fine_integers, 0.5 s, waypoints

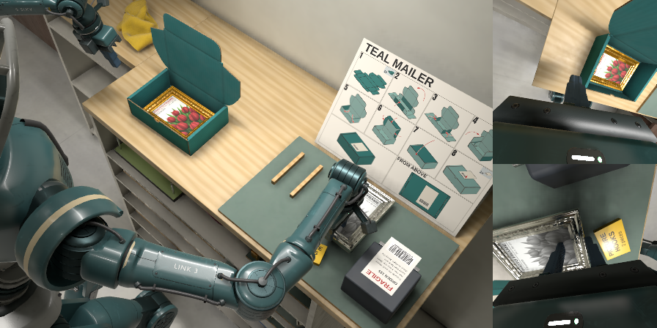R 506 -467 41, 0 -1 -100, -100 2 0, 39. L 471 245 139, 21 -16 -96, 18 -96 20, 0. Base. Camera -59 -721 1124, 42 40 -81, 67 -74 -1
50564,-46665,4148,21937,-22461,95,3949,47095,24516,13932,29269,2946,2922,0,0,0,0

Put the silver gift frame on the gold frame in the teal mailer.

50526,-46679,3953,21931,-22421,110,2179,47134,24486,13928,29275,2946,2915,12,5,12,4
